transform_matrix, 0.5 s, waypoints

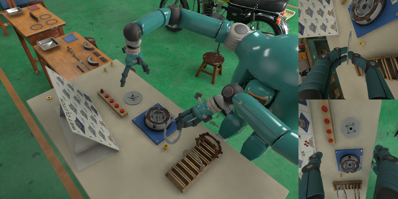R 524 -378 202, -1 -1 -100, -98 -19 2, 126, tips 0 -75 146, 12 74 147, -12 74 147. L 495 -46 181, 58 -33 -75, -73 21 -66, 0, tips 0 5 144, 12 -7 146, -12 -7 146. Base. Camera 863 310 848, -36 -59 -72, -86 51 1
right matrix: 0.189 -0.982 -0.013 0.524 -0.982 -0.189 -0.012 -0.378 0.009 0.015 -1.000 0.202; gripper: 0.126; thumb: 0.000 -0.075 0.146; index: 0.012 0.074 0.147; middle: -0.012 0.074 0.147
left matrix: -0.369 -0.726 0.580 0.495 -0.922 0.208 -0.326 -0.046 0.116 -0.655 -0.746 0.181; gripper: 0.000; thumb: 0.000 0.005 0.144; index: 0.012 -0.007 0.146; middle: -0.012 -0.007 0.146
base: 0.000 0.000 0.000

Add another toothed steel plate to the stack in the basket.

left matrix: -0.715 -0.261 0.649 0.461 -0.698 0.212 -0.684 -0.160 0.041 -0.942 -0.334 0.146; thumb: 0.000 -0.020 0.128; index: 0.012 0.015 0.134; middle: -0.012 0.015 0.135
